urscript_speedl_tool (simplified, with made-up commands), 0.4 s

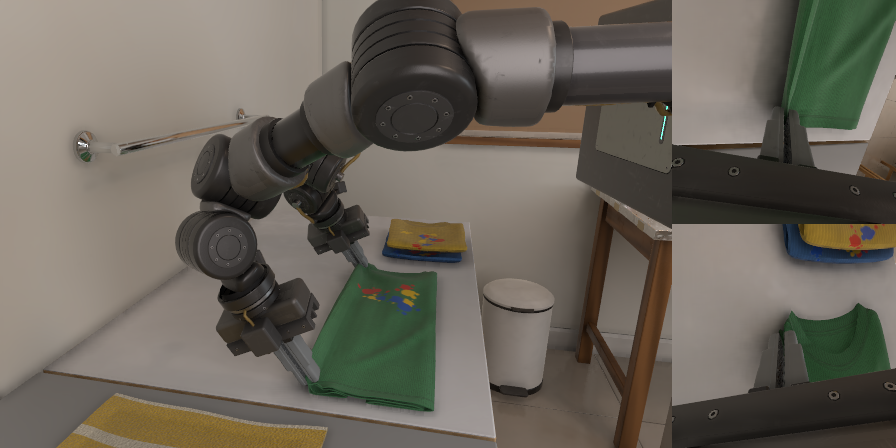R 50 358 936, 47 81 34, 88 -43 -18, 4. L -35 358 546, 47 87 15, 88 -44 -19, 4. Camera 384, 0 29 96, 100 -1 0

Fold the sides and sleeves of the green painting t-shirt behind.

right: speedl(in_tool([0.001, -0.020, -0.004, 0.01, -0.05, 0.02]), a=5)
right: rq_move(248)
left: speedl(in_tool([0.002, -0.019, -0.006, 0.03, 0.01, 0.01]), a=5)
left: rq_move(248)
